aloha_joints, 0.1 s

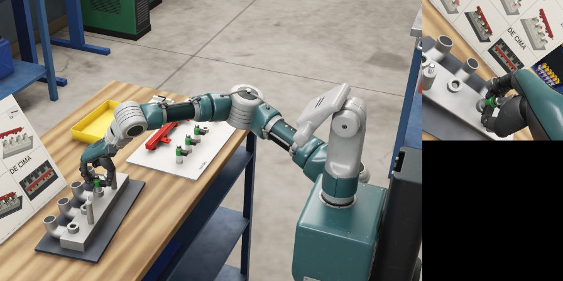R joints 104 25 -93 75 77 -71 43, 681 -30 93, -4 -4 -100, 98 18 -4, 28, tips 15 24 124, 24 65 125, 4 69 126, -10 43 56, -22 42 51. Torso joints 511. Base. Camera -79 1056 1053, 32 -78 -54, -92 -38 1
[1.812, 0.428, -1.617, 1.315, 1.338, -1.244, 0.750, 0.29, 0.015, 0.024, 0.124, 0.024, 0.065, 0.125, 0.004, 0.069, 0.126, -0.010, 0.043, 0.056, -0.022, 0.042, 0.051, 0.511, 0.000, 0.000, 0.000]

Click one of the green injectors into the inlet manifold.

[1.813, 0.426, -1.616, 1.311, 1.338, -1.245, 0.748, 0.29, 0.015, 0.023, 0.124, 0.024, 0.066, 0.125, 0.004, 0.070, 0.126, -0.010, 0.042, 0.056, -0.021, 0.042, 0.051, 0.512, 0.000, 0.000, 0.000]
